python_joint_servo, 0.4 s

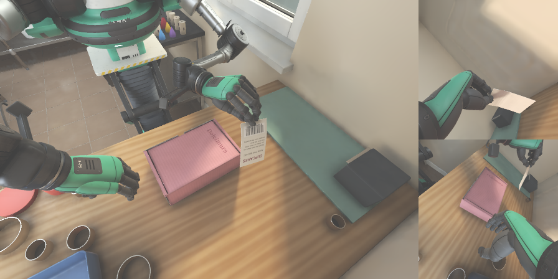R joints 92 37 -86 67 108 -80 -59, 567 -179 1006, -2 -22 -97, 4 97 -23, 50, tips 15 14 124, 21 79 125, 4 79 125, -12 80 122, -27 82 109. L joints 48 33 -59 111 -36 -86 66, 594 161 1069, 71 42 -56, -59 -9 -80, 0, tips 15 -44 124, 20 -54 125, 4 -53 125, -13 -48 121, -28 -51 110. Torso joints 293. Base. Camera 807 -61 1397, -52 28 -81, 48 88 0
right.servo_j([1.610, 0.651, -1.493, 1.171, 1.885, -1.399, -1.028])
right.gripper.move(0.050)
right.move_thumb(0.015, 0.014, 0.124)
right.move_index(0.021, 0.079, 0.125)
right.move_middle(0.004, 0.079, 0.125)
right.move_ring(-0.012, 0.080, 0.122)
right.move_little(-0.027, 0.082, 0.109)
left.servo_j([0.834, 0.579, -1.027, 1.943, -0.632, -1.496, 1.147])
left.gripper.move(0.000)
left.move_thumb(0.015, -0.044, 0.124)
left.move_index(0.020, -0.054, 0.125)
left.move_middle(0.004, -0.053, 0.125)
left.move_ring(-0.013, -0.048, 0.121)
left.move_little(-0.028, -0.051, 0.110)
torso.move(0.293)
base.move(0.000, 0.000, 0.000)

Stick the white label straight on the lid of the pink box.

right.servo_j([1.609, 0.650, -1.493, 1.169, 1.885, -1.398, -1.029])
right.move_thumb(0.015, 0.015, 0.124)
right.move_ring(-0.013, 0.080, 0.121)
left.servo_j([0.857, 0.381, -1.128, 1.879, -0.728, -1.618, 1.065])
left.move_thumb(0.015, -0.056, 0.119)
left.move_index(0.020, -0.045, 0.122)
left.move_middle(0.004, -0.050, 0.123)
